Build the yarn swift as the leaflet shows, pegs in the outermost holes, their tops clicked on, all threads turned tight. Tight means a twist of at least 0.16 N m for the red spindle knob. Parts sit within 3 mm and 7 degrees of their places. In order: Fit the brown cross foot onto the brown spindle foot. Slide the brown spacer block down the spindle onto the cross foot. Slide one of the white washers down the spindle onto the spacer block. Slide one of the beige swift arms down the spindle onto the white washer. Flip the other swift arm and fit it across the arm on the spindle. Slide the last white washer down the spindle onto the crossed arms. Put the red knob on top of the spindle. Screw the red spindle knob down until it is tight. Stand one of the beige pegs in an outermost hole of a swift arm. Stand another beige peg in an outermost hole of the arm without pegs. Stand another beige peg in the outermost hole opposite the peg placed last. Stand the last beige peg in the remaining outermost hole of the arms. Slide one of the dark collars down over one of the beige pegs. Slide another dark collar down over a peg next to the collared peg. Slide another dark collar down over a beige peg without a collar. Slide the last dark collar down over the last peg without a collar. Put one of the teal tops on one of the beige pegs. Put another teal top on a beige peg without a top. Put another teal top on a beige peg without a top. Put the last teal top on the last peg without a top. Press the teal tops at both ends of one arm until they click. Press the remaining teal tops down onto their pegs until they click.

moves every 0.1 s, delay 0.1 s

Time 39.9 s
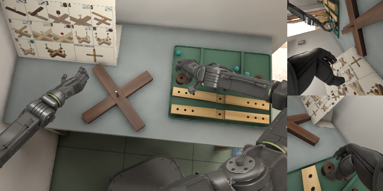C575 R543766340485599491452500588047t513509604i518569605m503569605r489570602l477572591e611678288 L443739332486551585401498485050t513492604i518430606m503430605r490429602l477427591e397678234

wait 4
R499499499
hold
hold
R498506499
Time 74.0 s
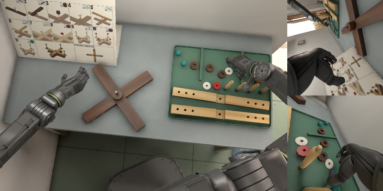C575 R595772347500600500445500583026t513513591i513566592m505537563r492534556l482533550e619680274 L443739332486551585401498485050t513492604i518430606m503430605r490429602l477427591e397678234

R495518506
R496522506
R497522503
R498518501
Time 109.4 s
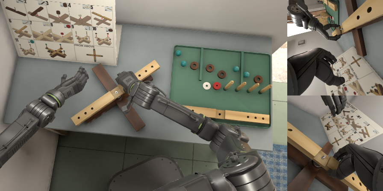C575 R485761328491599505441490580030t512517604i517560606m503560605r490560602l477556591e570719270 L443739332486551585401498485050t513492604i518430606m503430605r490429602l477427591e397678234

R501508499
R501505499500500501500
hold
hold
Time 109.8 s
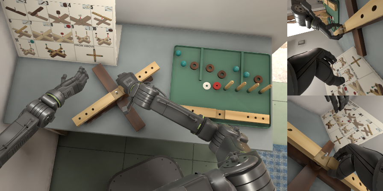C575 R485764328491599505441491580030t512517604i517560606m503560605r490560602l477556591e569720270 L443739332486551585401498485050t513492604i518430606m503430605r490429602l477427591e397678234

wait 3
Rt501523494i500488497m500494498r500497499l500499500
Rt500508498i500496499m500498499r500499500
Rt500499500i500501500m500501500r500501500l500501500
Rt500499500i500501500m500501500l500502500
Rt500499500i500502500m500502500r500502500l500503500
Rt500499500i500502500m500502500r500503500l500503500
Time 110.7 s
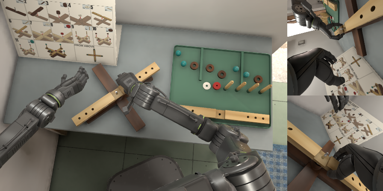C575 R485764328490599505441490580034t512514604i517561606m503561605r490561602l477557591e570720270 L443739332486551585401498485050t513492604i518430606m503430605r490429602l477427591e397678234

Rt500495500i500505500m500505500r500506500l500507500
Rt500491500i500510500m500510500r500510500l500514500
Rt500491500i500510500m500510500r500510500l500515500
Rt501495500
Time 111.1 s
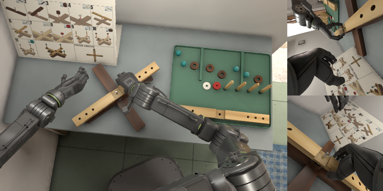C575 R485764328490599505441490580045t512510605i517567606m503567605r490568602l477566592e570720270 L443739332486551585401498485050t513492604i518430606m503430605r490429602l477427591e397678234

Rl500503500
hold
R501498499
R501487499
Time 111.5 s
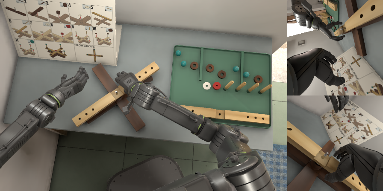C575 R485764328490599505441490580056t513505604i517573606m503574605r490574602l477576592e570720270 L443739332486551585401498485050t513492604i518430606m503430605r490429602l477427591e397678234

R505474498500501500500
R522468494499505499500e520496500
R542470488499510499500e534495490
R560481483498515498500e545494479
